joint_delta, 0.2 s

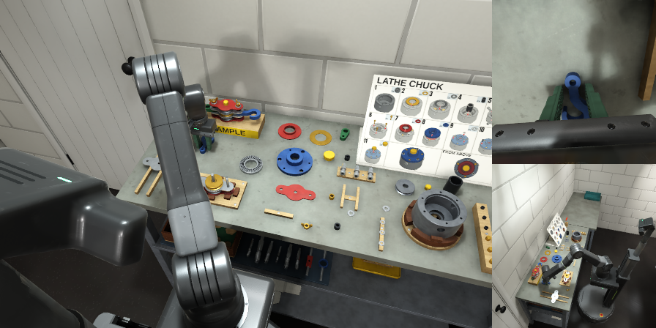R joints -30 58 69 0 53 30, 610 244 15, 0 0 -100, 1 100 0, 32. Torso joints 502. Base. Camera -203 -214 921, 63 23 -75, 28 -96 -7

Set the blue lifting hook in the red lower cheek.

R500500500500500500475 B500500500
